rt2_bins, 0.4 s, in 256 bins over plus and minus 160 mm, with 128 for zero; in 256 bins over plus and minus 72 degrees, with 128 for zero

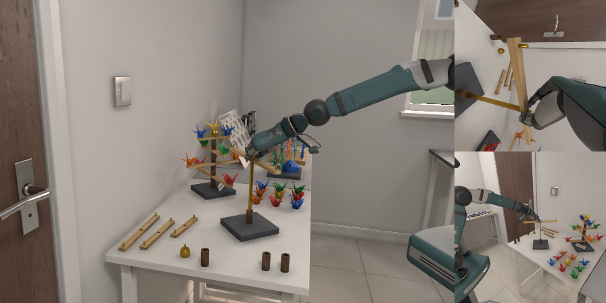R 426 536 243, 71 15 -68, -20 98 1, 7, tips 15 32 125, 16 62 126, 6 44 67. Base. Camera -551 899 506, 94 -27 -23, -27 -96 3

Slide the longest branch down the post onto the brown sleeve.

0 129 128 98 128 128 128 255 128 128 128 128 128 128 128 128 128 128 128 128
